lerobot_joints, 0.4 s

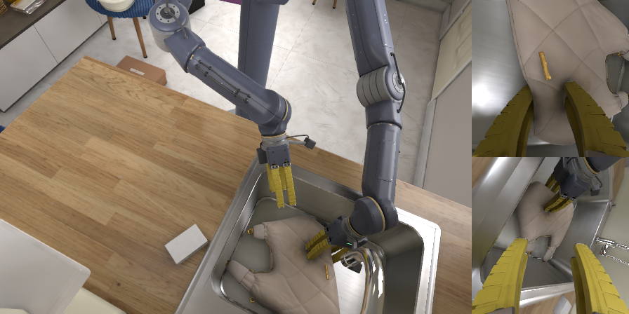R joints 75 -10 -96 62 -152 57 -42, 713 284 929, 57 41 -72, 67 28 69, 79. L joints 56 32 -47 34 -124 71 -15, 783 444 772, 34 -26 -90, 23 -91 35, 49. Camera 1042 240 1656, -48 -14 -87, -33 94 3
{"right_j1.pos": 75.3, "right_j2.pos": -10.1, "right_j3.pos": -95.8, "right_j4.pos": 62.3, "right_j5.pos": -151.9, "right_j6.pos": 57.2, "right_j7.pos": -41.6, "right_grip.pos": 71, "left_j1.pos": 55.8, "left_j2.pos": 31.9, "left_j3.pos": -47.4, "left_j4.pos": 34.2, "left_j5.pos": -124.3, "left_j6.pos": 71.3, "left_j7.pos": -14.8, "left_grip.pos": 45}

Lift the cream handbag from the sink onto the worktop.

{"right_j1.pos": 75.3, "right_j2.pos": -10.1, "right_j3.pos": -95.8, "right_j4.pos": 62.2, "right_j5.pos": -151.9, "right_j6.pos": 57.2, "right_j7.pos": -41.7, "right_grip.pos": 71, "left_j1.pos": 55.7, "left_j2.pos": 32.2, "left_j3.pos": -48.1, "left_j4.pos": 35.5, "left_j5.pos": -125.0, "left_j6.pos": 71.5, "left_j7.pos": -13.5, "left_grip.pos": 37}
